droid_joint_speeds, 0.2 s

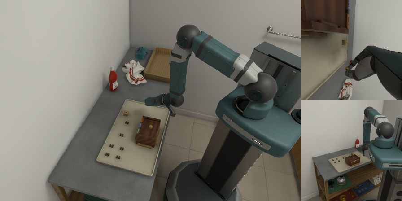R joints 79 69 118 -64 -59, 135 -499 99, -41 -59 -69, 81 -58 2, 0, tips 15 36 124, 16 57 125, 7 44 65. Torso joints 771. Base. Camera 810 160 1047, -51 -49 -70, -74 67 6

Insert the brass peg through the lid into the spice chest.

[-0.04, -0.32, 0.36, -0.08, 0.70, 1.00, 0.000, 0.006, 0.000, 0.005, -0.009, -0.005, 0.000, 0.000, 0.000, 0.000, 0.000, 0.000, 0.00]
